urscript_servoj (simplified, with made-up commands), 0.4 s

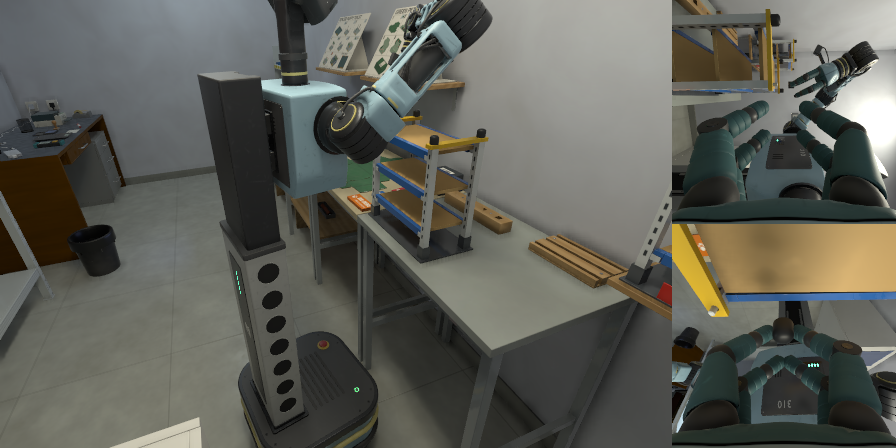R joints 136 14 -112 86 -22 95 -17, 337 0 1173, -41 7 -91, -17 -98 1, 15, tips 19 -16 130, 19 15 130, -19 7 127, -19 -7 127. L joints -35 53 47 123 -28 77 -70, 330 255 1141, 17 -99 -1, -3 -2 100, 31, tips 19 23 131, 19 -23 131, -19 -23 131, -19 23 130. Torso joints 692. Base. Camera -319 -810 1350, 44 76 -47, 86 -51 -3
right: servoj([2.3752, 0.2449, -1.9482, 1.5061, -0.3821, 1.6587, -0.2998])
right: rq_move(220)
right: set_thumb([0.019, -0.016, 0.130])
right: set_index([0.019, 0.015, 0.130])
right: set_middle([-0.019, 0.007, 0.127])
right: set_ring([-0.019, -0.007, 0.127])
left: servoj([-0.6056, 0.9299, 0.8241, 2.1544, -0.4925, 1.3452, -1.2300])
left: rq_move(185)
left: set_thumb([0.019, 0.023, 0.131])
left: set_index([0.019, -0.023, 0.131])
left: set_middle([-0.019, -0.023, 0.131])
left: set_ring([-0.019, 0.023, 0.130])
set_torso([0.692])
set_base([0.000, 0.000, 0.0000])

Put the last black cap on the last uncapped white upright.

right: servoj([2.2943, -0.0157, -1.8934, 1.2877, -0.3677, 1.6145, -0.2371])
right: rq_move(253)
right: set_thumb([0.019, -0.009, 0.128])
right: set_index([0.019, 0.003, 0.126])
right: set_middle([-0.019, 0.004, 0.127])
right: set_ring([-0.019, -0.004, 0.126])
left: servoj([-0.6059, 0.9297, 0.8244, 2.1565, -0.4928, 1.3436, -1.2292])
left: rq_move(186)
left: set_index([0.019, -0.024, 0.131])
set_base([0.000, 0.000, 0.0005])
